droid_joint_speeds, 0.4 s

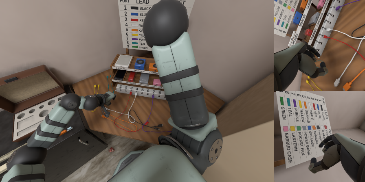R joints 142 -2 -44 132 21 79 12, 446 -533 1140, 51 -79 -35, 66 9 75, 25, tips 13 10 92, 14 58 91, 5 37 62, -9 34 56. L joints 66 12 117 96 66 34 -98, 483 -101 902, 18 -4 -98, -42 90 -12, 11, tips 14 -22 91, 14 -56 92, 6 -36 62, -9 -34 55. Torso joints 710. Base. Head -35 52. Camera 115 -45 1436, 51 -35 -78, -57 -82 0

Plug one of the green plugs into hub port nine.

[-0.74, 0.56, -0.62, -0.15, 0.12, 0.82, 0.24, 0.85, 0.001, 0.015, -0.003, 0.002, -0.017, -0.005, 0.000, 0.001, -0.005, -0.002, 0.002, -0.004, 0.00, 0.00, 0.00, 0.01, 0.00, 0.00, 0.01, 0.85, 0.000, 0.000, 0.000, 0.000, 0.000, 0.000, 0.000, 0.000, 0.000, 0.000, 0.000, 0.000, 0.000, 0.000, 0.000, 0.000, 0.00, 0.00]
